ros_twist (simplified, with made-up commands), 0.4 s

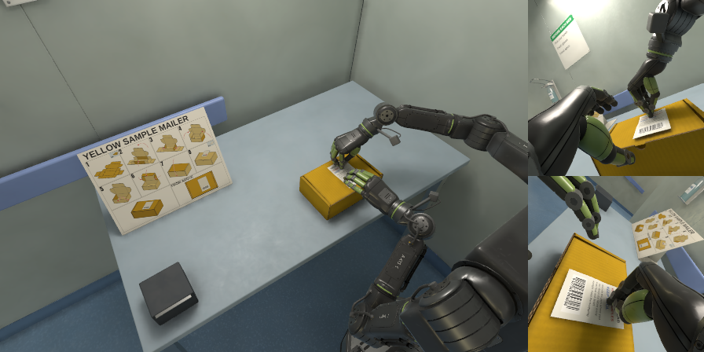R 563 -20 876, 4 16 -99, 25 95 17, 0, tips 12 49 120, 20 46 124, 2 49 123, -12 51 122, -28 53 109. L 443 17 912, 78 -1 -63, -62 -21 -76, 82, tips 14 2 124, 21 -95 126, 4 -96 126, -13 -96 121, -27 -95 107. Base. Camera 55 576 1687, 58 -32 -75, -53 -84 -5

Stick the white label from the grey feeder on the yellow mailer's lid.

right_twist: {linear: {x: 0.002, y: 0.002, z: -0.002}, angular: {x: 0.00, y: 0.00, z: 0.00}}
right_gripper: {position: 0.001}
right_thumb: {thumb_x: -0.006, thumb_y: -0.033, thumb_z: 0.012}
right_index: {index_x: 0.004, index_y: 0.020, index_z: 0.008}
right_middle: {middle_x: -0.001, middle_y: 0.011, middle_z: 0.005}
right_ring: {ring_x: 0.000, ring_y: 0.000, ring_z: 0.000}
right_little: {little_x: 0.000, little_y: 0.000, little_z: 0.000}
left_twist: {linear: {x: 0.010, y: 0.109, z: -0.005}, angular: {x: -0.04, y: 0.60, z: -0.27}}
left_gripper: {position: 0.083}
left_thumb: {thumb_x: 0.000, thumb_y: 0.000, thumb_z: 0.000}
left_index: {index_x: 0.000, index_y: 0.000, index_z: 0.000}
left_middle: {middle_x: 0.000, middle_y: 0.000, middle_z: 0.000}
left_ring: {ring_x: 0.000, ring_y: 0.000, ring_z: 0.000}
left_little: {little_x: 0.000, little_y: 0.000, little_z: 0.000}
cmd_vel: {linear: {x: 0.000, y: 0.000}, angular: {z: 0.000}}
